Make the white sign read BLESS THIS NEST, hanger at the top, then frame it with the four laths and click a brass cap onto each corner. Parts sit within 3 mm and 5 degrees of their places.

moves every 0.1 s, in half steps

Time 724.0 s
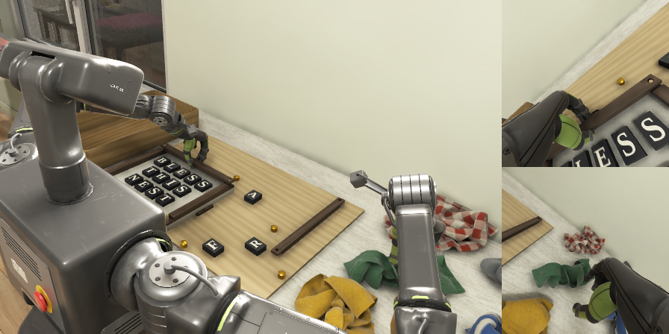C531 R581641408499600500567501574030t515516624i515577626m506543574r490540566l478539559e550612318 L465666530500600502434502425017t515470624i523438625m506439626r490458556l478458551e373605500

L497512499t500491498i500504499m500505498r500499500
L497510499t500497499i500501499m500502499
Lt500501500i500499500m500499500r500501500
L499500498t500503500i500497500m500497500r500501500
Lt500504500i500496500m500496500
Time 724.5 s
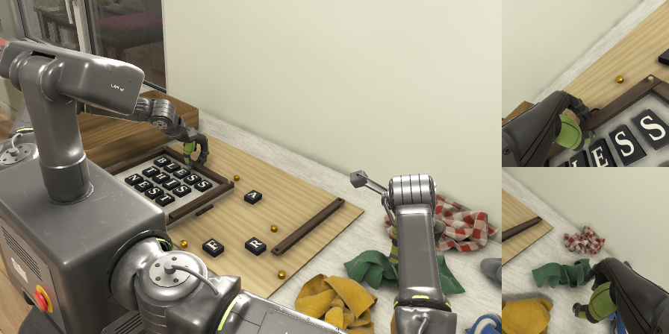C531 R581641408499600500567501574030t515516624i515577626m506543574r490540566l478539559e550612318 L465668530500600502434502425020t515472625i523437625m507437626r490458556l478458551e373606500

hold
Lt500501500m500496500r500501502l500501501
L497496499t500499500r500501506l501502505
L497488499r500501505l500502504
L499476498m500500499l501502504
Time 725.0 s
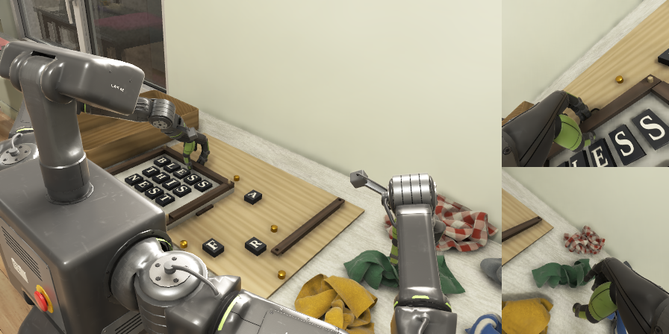C531 R581641409499600500567501574030t515516624i515577626m506543574r490540566l478539559e550612318 L465667530500600502434502425026t515474625i524434625m507432626r490460561l478460554e373606500

L505464493500504500500i500499500r500500502l500501504
L517460485500512500500t500503500i500496501m500497500r500500502l501501504e511478499
L541472469500522500500i500496500r500500502l500500503
L559490456500532500500i500497500r500500502
L568500447500538500500r500500502
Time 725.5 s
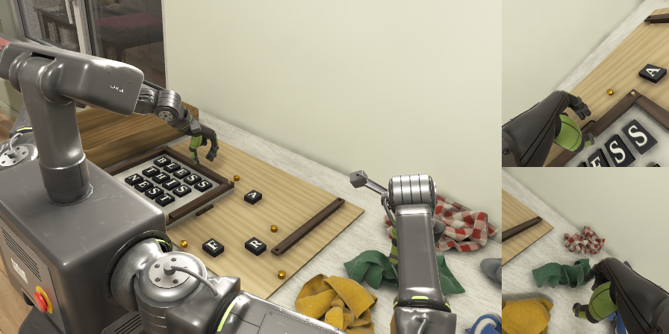C531 R581641408499600500567501574030t515516624i515577626m506543574r490540566l478539559e550613318 L473660524500600502423502437032t515477625i524430625m507430626r490460564l478461559e378602501

L568500447500538500500r500500502
L568496447499538498500e554494507
L568498447499538498500e558496505
L568498447500538500500e562500504
L566500448498538501500e563502501
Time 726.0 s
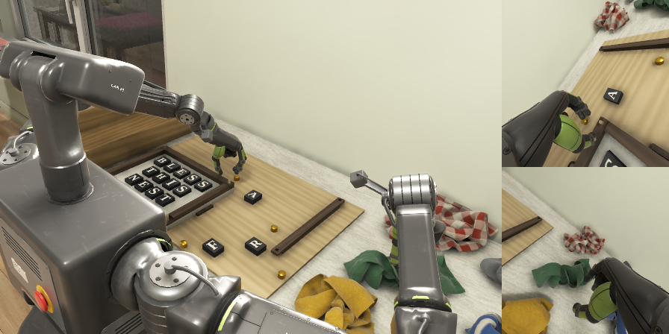C531 R581641408499600500567501574030t515516624i515577626m506543574r490540566l478539559e549612318 L492660510501600502405501468032t515477625i524430625m507429626r490460566l478461559e394602502

L567498450499538498500
L569498449499538498500
L568498447500538500500
L566498448500538500500
L566498448499538498500
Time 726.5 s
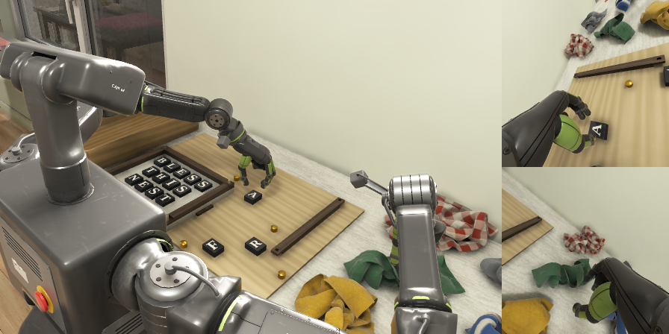C531 R581641408499600500567501574030t515516624i515577626m506543574r490540566l478539559e549613318 L512660496501600501400501504032t515477625i524430625m507429626r490460566l478461559e412605501

L567498450499538498500e579518480
L567498450500538500500
L566496448500538500500
L566498448500538500500
L566498448500538500500
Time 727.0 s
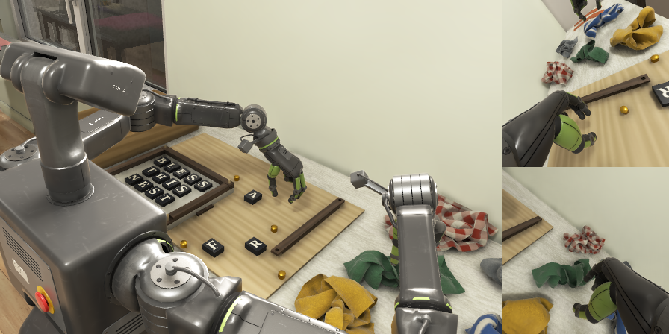C531 R582641408499600500567501574030t515516624i515577626m506543574r490540566l478539559e550613318 L531660482500600500408500539032t515477625i524430625m507429626r490460566l478461559e435611493

L569498449500538500500
L565502451502536499500
L552512460501528497500
L535520472499520498500
L516520488500510500500
